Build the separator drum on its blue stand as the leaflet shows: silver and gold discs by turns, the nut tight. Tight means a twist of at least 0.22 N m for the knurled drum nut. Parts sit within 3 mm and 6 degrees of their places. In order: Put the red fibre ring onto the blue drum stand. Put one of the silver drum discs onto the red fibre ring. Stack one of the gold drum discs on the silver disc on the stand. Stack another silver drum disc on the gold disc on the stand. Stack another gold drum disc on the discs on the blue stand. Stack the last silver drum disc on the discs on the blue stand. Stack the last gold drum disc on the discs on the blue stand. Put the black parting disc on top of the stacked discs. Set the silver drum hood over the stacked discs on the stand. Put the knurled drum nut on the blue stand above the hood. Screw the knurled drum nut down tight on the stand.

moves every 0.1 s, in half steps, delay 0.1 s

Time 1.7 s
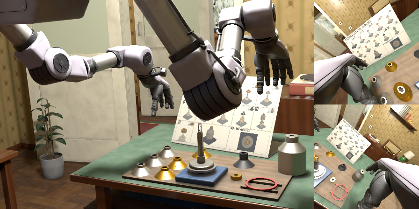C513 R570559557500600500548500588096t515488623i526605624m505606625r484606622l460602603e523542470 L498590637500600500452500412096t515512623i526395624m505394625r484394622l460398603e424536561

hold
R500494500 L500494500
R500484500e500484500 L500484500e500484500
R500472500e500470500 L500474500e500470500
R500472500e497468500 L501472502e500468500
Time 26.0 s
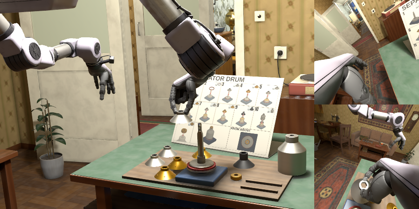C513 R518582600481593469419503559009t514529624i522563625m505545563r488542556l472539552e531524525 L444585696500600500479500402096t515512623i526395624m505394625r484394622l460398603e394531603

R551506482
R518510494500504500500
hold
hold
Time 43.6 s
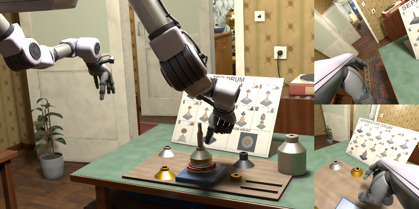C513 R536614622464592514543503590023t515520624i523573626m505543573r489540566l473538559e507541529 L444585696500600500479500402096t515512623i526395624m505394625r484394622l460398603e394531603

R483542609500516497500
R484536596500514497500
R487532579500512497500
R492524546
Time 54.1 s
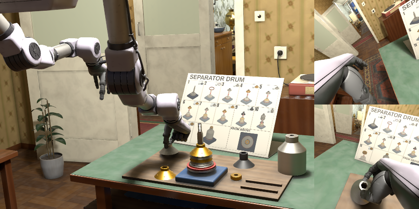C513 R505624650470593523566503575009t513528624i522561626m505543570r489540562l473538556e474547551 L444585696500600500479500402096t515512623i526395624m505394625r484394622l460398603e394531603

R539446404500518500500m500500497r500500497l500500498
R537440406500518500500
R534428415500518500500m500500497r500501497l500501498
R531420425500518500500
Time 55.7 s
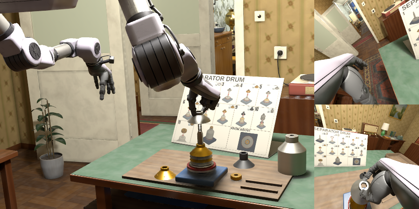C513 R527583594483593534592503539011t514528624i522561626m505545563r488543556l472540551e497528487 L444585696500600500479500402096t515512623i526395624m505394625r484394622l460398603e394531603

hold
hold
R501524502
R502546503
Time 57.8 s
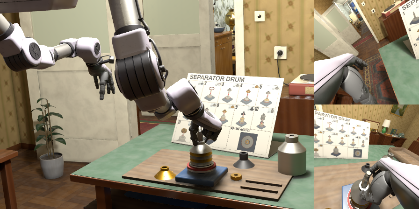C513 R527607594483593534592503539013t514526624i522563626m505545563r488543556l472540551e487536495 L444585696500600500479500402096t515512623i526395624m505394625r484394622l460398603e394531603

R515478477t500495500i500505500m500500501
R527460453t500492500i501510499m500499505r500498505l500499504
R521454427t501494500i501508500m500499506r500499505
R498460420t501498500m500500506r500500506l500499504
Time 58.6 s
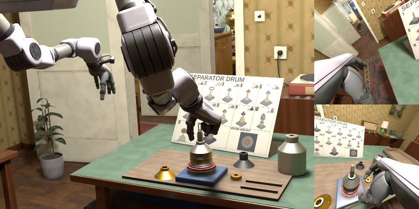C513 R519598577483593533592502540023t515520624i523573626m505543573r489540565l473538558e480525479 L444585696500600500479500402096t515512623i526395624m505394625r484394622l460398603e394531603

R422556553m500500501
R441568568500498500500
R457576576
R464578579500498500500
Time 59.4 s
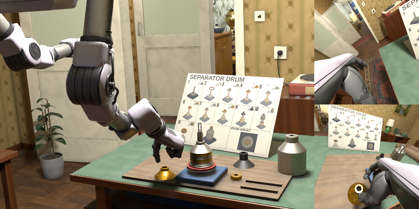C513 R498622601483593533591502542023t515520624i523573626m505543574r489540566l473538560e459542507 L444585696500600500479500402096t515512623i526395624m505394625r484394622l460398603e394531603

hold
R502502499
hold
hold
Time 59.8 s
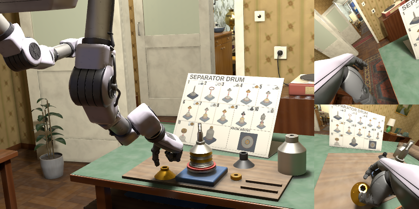C513 R498625603482593533591502542023t515520624i523573626m505543574r489540566l473538560e459543509 L444585696500600500479500402096t515512623i526395624m505394625r484394622l460398603e394531603

R502510499
R502520499
R500526500
R499524498500500503500t500501500i500499500
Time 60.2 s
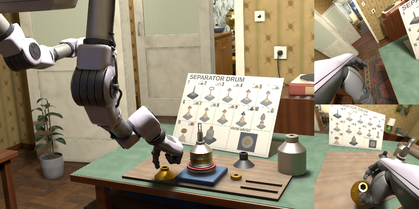C513 R498628603482593533591502542023t515520624i523573626m505543574r489540566l473538560e460543510 L444585696500600500479500402096t515512623i526395624m505394625r484394622l460398603e394531603

R500516500t500505500i499495500
R501506502
R500502500502498499500t500504500i499495500
Rt500504500i499495500
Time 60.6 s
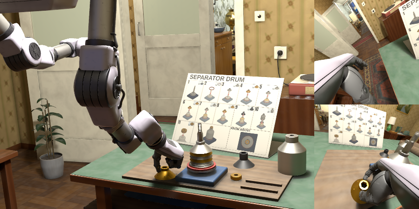C513 R498631603481593533590503543016t515525624i522568626m505543574r489540566l473538560e462544511 L444585696500600500479500402096t515512623i526395624m505394625r484394622l460398603e394531603

R502500499500496500500i499495500
Rt500504500i499495500
R501500502500496500500t501502499i500497499
R500496500t501508498i499492497m500500498r500500499l500500499
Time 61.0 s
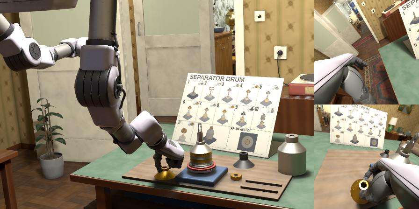C513 R498631603481593533589503545012t515526624i522564626m505543574r489540566l473538560e462544511 L444585696500600500479500402096t515512623i526395624m505394625r484394622l460398603e394531603

R500474500t502515496i499486495m500500497r500500497l500500497
R500446500t502517495i499485494m500500497
R497416500i499484495m500500497r500500497l500500497
R499398498m500500497r500500497l500500498
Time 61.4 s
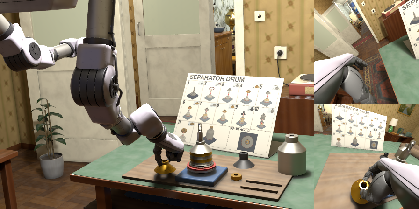C513 R498620603481592533589503545009t514529623i522563625m505543571r489540563l473538556e458542507 L444585696500600500479500402096t515512623i526395624m505394625r484394622l460398603e394531603

R504390502500498500500t503515496i499484494m500500497l500500498
R511392504m500500497r500500497l500500498
R524392509
R541398515m500500497r500501497l500501498
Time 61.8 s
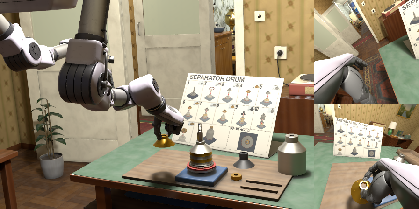C513 R499600603480592533589503546009t513529624i522562625m505543567r489540559l473538554e455539503 L444585696500600500479500402096t515512623i526395624m505394625r484394622l460398603e394531603

R564416523
R583432521499498498500t504515496m500500497r500501498l500501498
R590456491
R586474459
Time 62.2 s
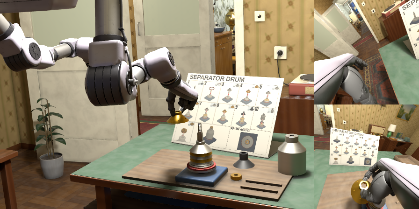C513 R516583606480593532588503547010t514528624i522562625m505543564r488541556l473539552e478540500 L444585696500600500479500402096t515512623i526395624m505394625r484394622l460398603e394531603

R573492437m500501499r500502499l500501499
R554500438
R528506460
R508508484
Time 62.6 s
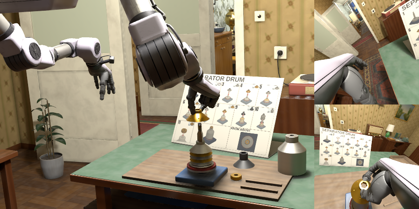C513 R527582594480593532588503547010t514528624i522562625m505544563r488543555l472540551e502526487 L444585696500600500479500402096t515512623i526395624m505394625r484394622l460398603e394531603

R499506498500500500500
hold
hold
hold
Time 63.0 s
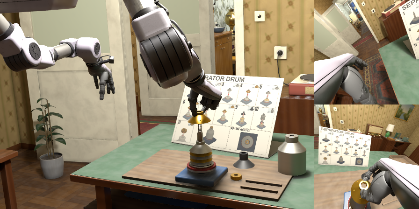C513 R527583594480593532588503547010t514528624i522562625m505544563r488543555l472540551e502525486 L444585696500600500479500402096t515512623i526395624m505394625r484394622l460398603e394531603

R500528503501506502500
R500554503503512500500
R497568502
R500566500
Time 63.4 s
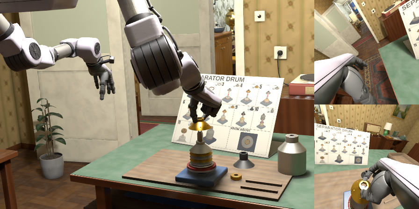C513 R527590594482592534591503542010t514528624i522562625m505544563r488543555l472540551e496529488 L444585696500600500479500402096t515512623i526395624m505394625r484394622l460398603e394531603

R502566499
R500562500
R499544498
R500522500t505516496m500501500l500501500
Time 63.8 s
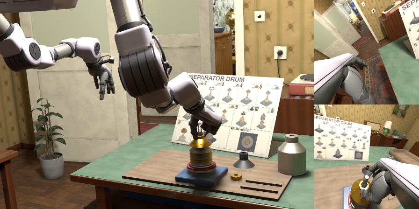C513 R527604594482592534591502542010t514528624i522562625m505544563r488543555l472540551e489535493 L444585696500600500479500402096t515512623i526395624m505394625r484394622l460398603e394531603

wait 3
R500502500t503512497i499488496
Rt501504499i500496499
Rt500499500i500501500
R500500500500498500500
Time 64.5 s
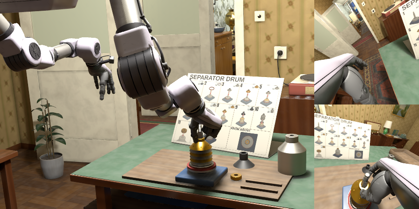C513 R527605594482592534591502542012t514527624i522563625m505545563r488543555l472541551e488535494 L444585696500600500479500402096t515512623i526395624m505394625r484394622l460398603e394531603

R500498500500500500500t500499500i500501500
R502494496
R513476481497496500500t500497500i500503500
R531458467495490496500t501494500i501507500m500499503r500499503l500499502
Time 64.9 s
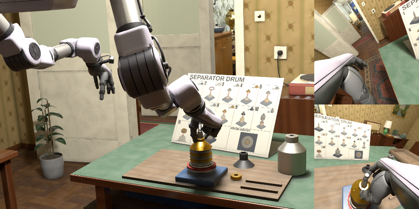C513 R528603593481592533590503543015t514526624i522565625m505545563r488543555l472541551e491533492 L444585696500600500479500402096t515512623i526395624m505394625r484394622l460398603e394531603

R560454483492482493500m500498507r500499505l501498505
R578470515491478494500m500498507r500499505l501497505
R582494551491478494500i500502500m500500506r500499505l500498505
R578520569491480492500m500500505r500499505l500499504
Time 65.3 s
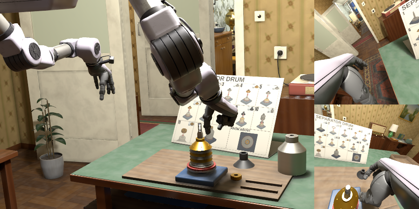C513 R540597592481595526584502554022t515521624i523572625m505543570r488542561l473538556e507525490 L444585696500600500479500402096t515512623i526395624m505394625r484394622l460398603e394531603

R570546575493478490500r500498504l500500503
R565560571493476490500r500499503
R559572563493478490500
R554578560493480490500
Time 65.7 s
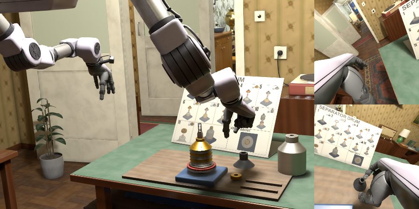C513 R557609608483597517573500568023t515520624i523572626m505543574r489540566l473537559e513535514 L444585696500600500479500402096t515512623i526395624m505394625r484394622l460398603e394531603

R546572553493482490500
R538560542494486492500
R521542525496492495500
R506522508
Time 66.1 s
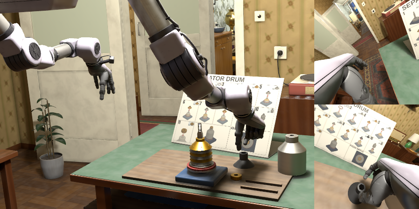C513 R565621617486598512566500575023t515520624i523572626m505543574r489540566l473537559e512539533 L444585696500600500479500402096t515512623i526395624m505394625r484394622l460398603e394531603

R500512500
hold
hold
hold
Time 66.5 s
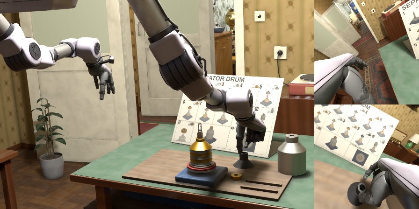C513 R565622617487598512566500575023t515520624i523572626m505543574r489540566l473537559e511539534 L444585696500600500479500402096t515512623i526395624m505394625r484394622l460398603e394531603

R499510498
R499520498
R497526500
R500522500t500501500i500499500
R501514502t500504500i500495500
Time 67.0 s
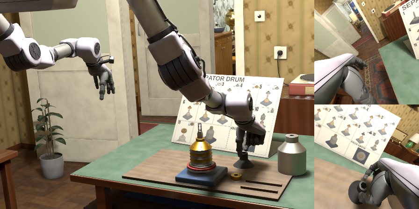C513 R565626617487598512566500575023t515520624i523572626m505543574r489540566l473537559e510540537 L444585696500600500479500402096t515512623i526395624m505394625r484394622l460398603e394531603

R502508499
Rt500503500i500495500
R500502500500502500500t500503500i500495500
R500500500500504500500i500495500
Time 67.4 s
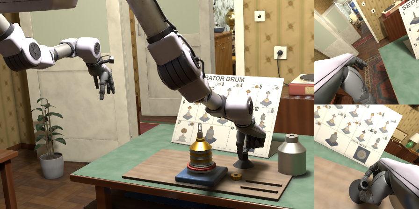C513 R565628616487598512566500575016t515524624i522567626m505543574r489540566l473537559e510540538 L444585696500600500479500402096t515512623i526395624m505394625r484394622l460398603e394531603

Rt500503500i500495500
R499500498499502498500t500503501i500495500
R500496500500504500500t500501500i500497499
R500476500500504500500t501508498i500492497m500500499r500500498l500500499
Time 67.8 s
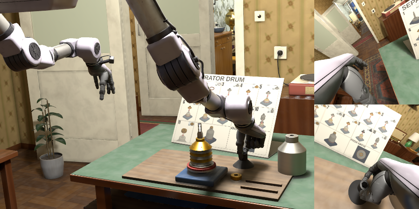C513 R565628616487598512567500574012t515526624i522563626m505543574r489540566l473537559e510540538 L444585696500600500479500402096t515512623i526395624m505394625r484394622l460398603e394531603

R499450498500506500500t502515496i499486495m500500497r500500497l500500497
R488422491500510500500t502517495i499485494r500500497
R473406483500514500500t502517495i499484494m500500497r500500497l500500498
R459402475500516500500i499484494m500500497r500500497l500500498
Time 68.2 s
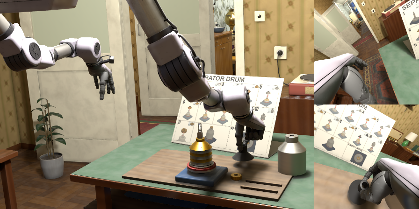C513 R563616615488598513572500570010t514528624i522561625m505543571r489540563l473537557e511539525 L444585696500600500479500402096t515512623i526395624m505394625r484394622l460398603e394531603

R451402471500518500500m500500497r500500497l500500498
R447406469501518502500t504516496m500500497r500500497l500500498
R445406466501518502500
R442408466500516503500t505516496m500500497r500501497l500501498
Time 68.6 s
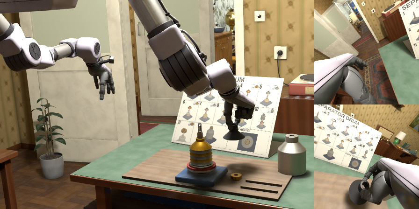C513 R555598610490598514579499561009t513528624i522561625m505543568r489540559l473537554e512535513 L444585696500600500479500402096t515512623i526395624m505394625r484394622l460398603e394531603

R438418463498516501500
R425438456498518501500
R412462448498518501500m500501498r500501499l500501499
R415486448498516501500
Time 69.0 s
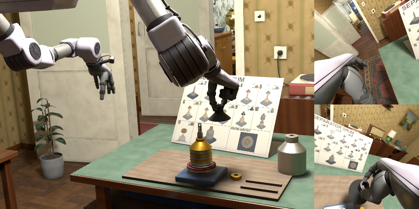C513 R542581603492598516586499550010t514528624i522561625m505543565r488541557l473538553e510531501 L444585696500600500479500402096t515512623i526395624m505394625r484394622l460398603e394531603

R425500456500514503500
R455508473m500501499r500501500l500501499
R483510490
hold
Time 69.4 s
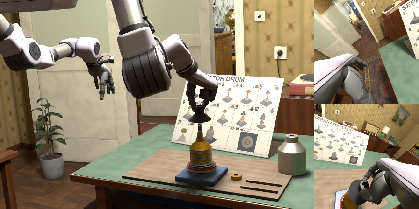C513 R527580594493598516591500542011t514528624i522561625m505545563r488543556l472540551e489536495 L444585696500600500479500402096t515512623i526395624m505394625r484394622l460398603e394531603

hold
R498502501500500500500
R500500500
hold
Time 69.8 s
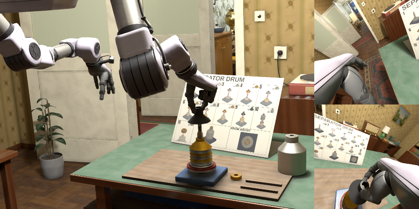C513 R527580594493598516591500542011t514528624i522561625m505545563r488543556l472540551e489536496 L444585696500600500479500402096t515512623i526395624m505394625r484394622l460398603e394531603

R500504500
R501524502498504501500
R502546503497508502500
R501558504497508502500
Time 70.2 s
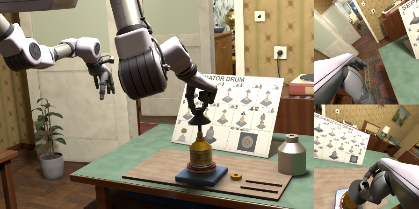C513 R527584594492599515592501540011t514528624i522561625m505545563r488543556l472540551e487537497 L444585696500600500479500402096t515512623i526395624m505394625r484394622l460398603e394531603

R500560503
R500558500
R502554499
R500536500
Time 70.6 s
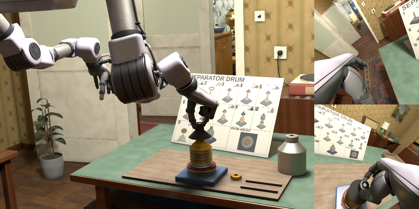C513 R527595595492599514593502538011t514528624i522561625m505545563r488543556l472540551e484539500 L444585696500600500479500402096t515512623i526395624m505394625r484394622l460398603e394531603

R500520500
hold
hold
R499502498
